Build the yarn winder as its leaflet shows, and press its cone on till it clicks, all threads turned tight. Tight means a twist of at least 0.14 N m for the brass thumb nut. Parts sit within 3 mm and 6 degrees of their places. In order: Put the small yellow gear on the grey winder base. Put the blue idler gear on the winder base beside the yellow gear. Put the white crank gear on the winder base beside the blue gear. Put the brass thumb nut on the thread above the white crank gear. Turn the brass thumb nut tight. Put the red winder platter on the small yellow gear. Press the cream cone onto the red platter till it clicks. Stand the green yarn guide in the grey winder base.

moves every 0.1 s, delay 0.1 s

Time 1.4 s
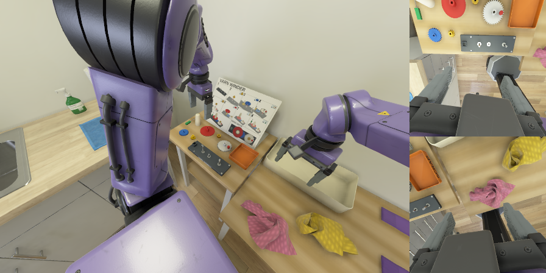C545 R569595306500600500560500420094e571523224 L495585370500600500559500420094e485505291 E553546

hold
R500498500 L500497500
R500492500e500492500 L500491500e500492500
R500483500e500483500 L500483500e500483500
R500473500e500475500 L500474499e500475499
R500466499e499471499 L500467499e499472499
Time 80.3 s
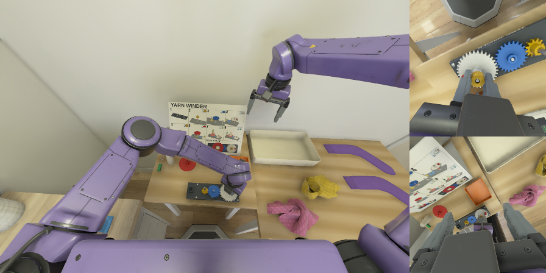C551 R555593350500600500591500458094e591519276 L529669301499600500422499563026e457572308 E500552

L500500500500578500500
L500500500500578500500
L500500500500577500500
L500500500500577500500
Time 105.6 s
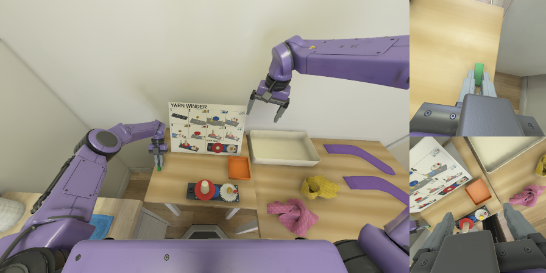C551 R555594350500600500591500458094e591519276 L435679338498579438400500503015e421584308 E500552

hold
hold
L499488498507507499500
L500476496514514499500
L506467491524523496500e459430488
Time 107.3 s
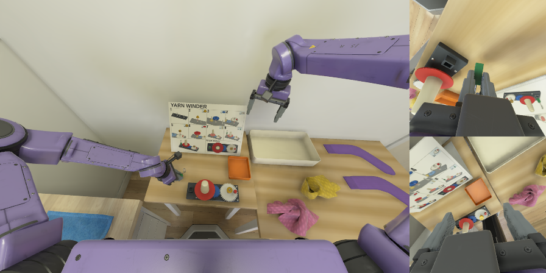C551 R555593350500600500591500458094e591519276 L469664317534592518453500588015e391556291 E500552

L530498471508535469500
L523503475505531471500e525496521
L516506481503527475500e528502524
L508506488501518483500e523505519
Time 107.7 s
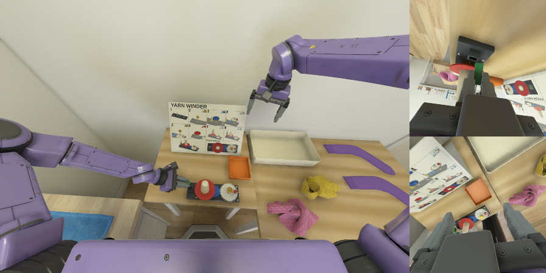C551 R555593350500600500591500458094e591519276 L480663307571571504494501600015e391556291 E500552

L503504493e513503511
L500501497500504496500e505502504
L500500499
hold
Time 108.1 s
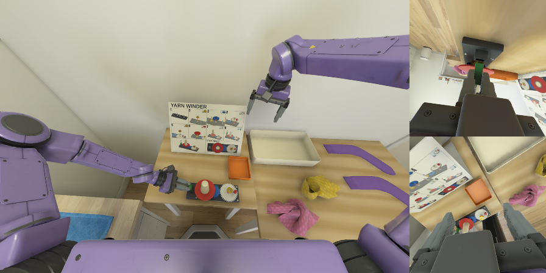C551 R556594350500600500591500458094e591519276 L481664304578562495506500600015e397557296 E500552

hold
hold
L500501500
L500503500499500500500
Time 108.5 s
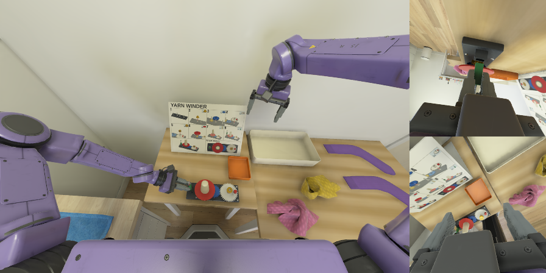C551 R555593350500600500591500458094e591519276 L481664304578562495507500600015e396558296 E500552

L500505500
L500506500
L500507500
L500507500
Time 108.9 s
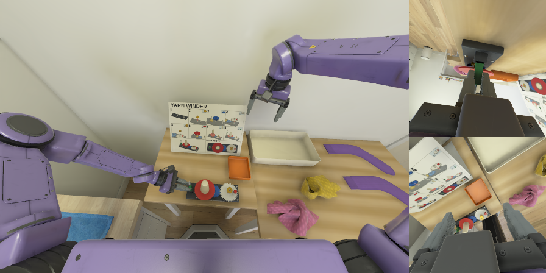C551 R555593350500600500591500458094e591519276 L481665304578562494507501600015e397559297 E500552

L500507500
L501508500
L501507500
L500507500
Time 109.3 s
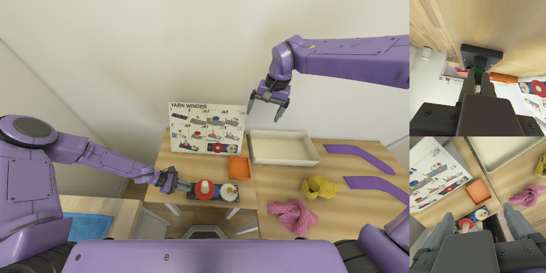C551 R556593350500600500591500458094e591519276 L481668304578562494507501600015e397561297 E500552

L500507500
L500507500
L500506500
hold
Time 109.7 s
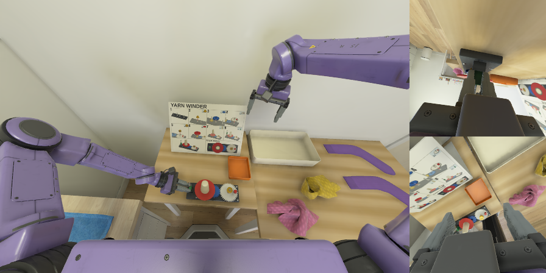C551 R555593350500600500591500458094e591519276 L481670304578562494507501600015e397563298 E500552

hold
hold
hold
L500500500500500500500
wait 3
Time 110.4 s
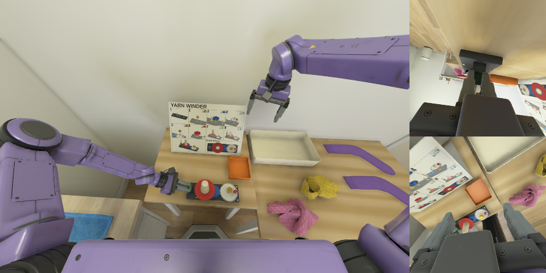C551 R555593350500600500591500458094e591519276 L481670304579561494507501600015e397564298 E500552

L500500500500500500512
hold
hold
hold
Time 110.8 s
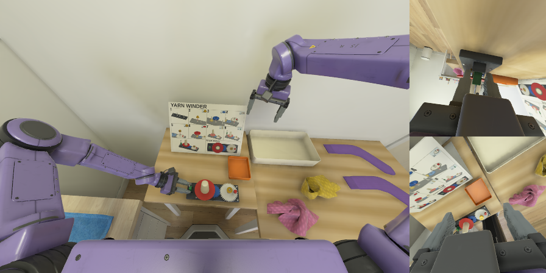C551 R555593350500600500591500458094e591519276 L481670304579561494507501600027e397564298 E500552

L499499500
L489493501500499502500
L474486502500499503500
L456484504500499505500
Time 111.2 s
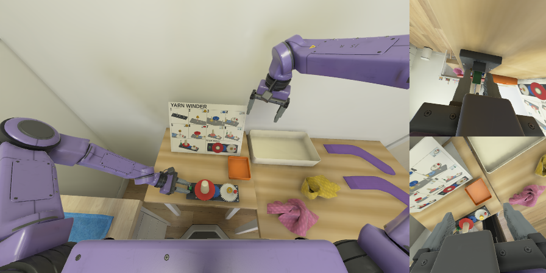C551 R555593350500600500591500458094e591519276 L480670304579562494507501600027e397563297 E500552

L442488507500499506503
L439493507500500508500
L443497506500501509500
L460499504
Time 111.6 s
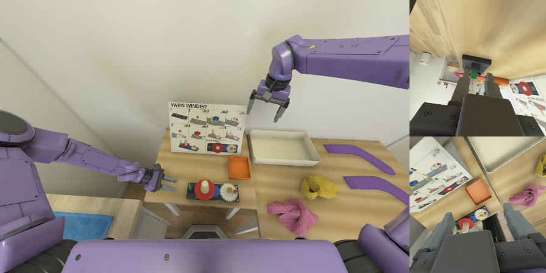C551 R556593350500600500591500458094e591519276 L462665307574567495505501600030e395552293 E500552

L478500502500501505500
hold
hold
hold
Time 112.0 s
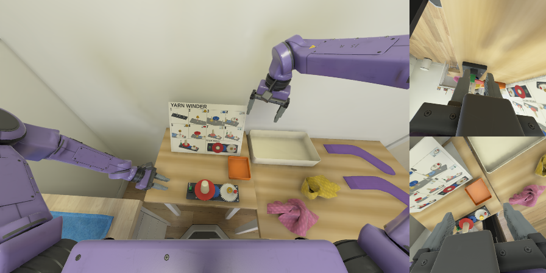C551 R555593350500600500591500458094e591519276 L454665307570571495506501600030e395547291 E500552

hold
hold
hold
hold
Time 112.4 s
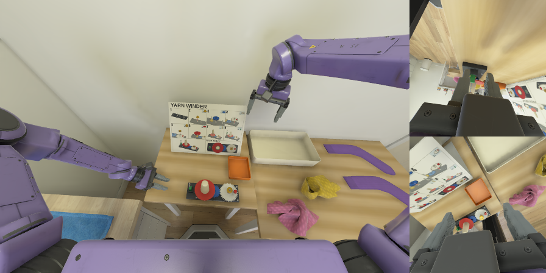C551 R555593350500600500591500458094e591519276 L454665307570571495506501600030e396547291 E500552

hold
hold
hold
hold
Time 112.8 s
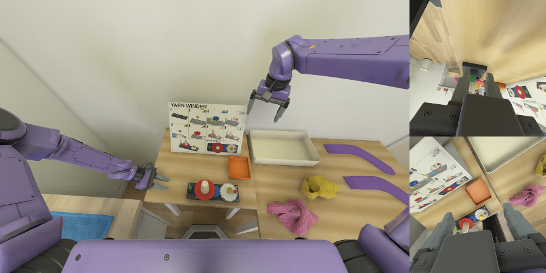C551 R555593350500600500591500458094e591519276 L454665307570571495506501600030e396547291 E500552

done
